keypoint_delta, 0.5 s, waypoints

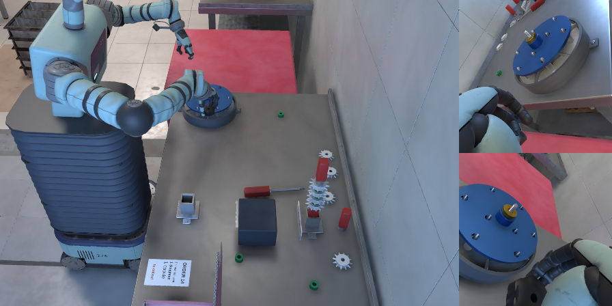R -74 953 1207, -1 100 0, 52 0 85, 39, tips 13 10 105, 18 62 106, 4 62 106. L -185 987 1601, 0 100 0, -70 0 72, 27, tips 13 -12 90, 13 -66 91, 5 -36 62. Base. Camera 1089, 0 69 72, 100 0 0

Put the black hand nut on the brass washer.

R498478568522500506475500492t499512498i500493499m500495499 L500500500498500503504500497t500500500i500499500m500500500 B500501500
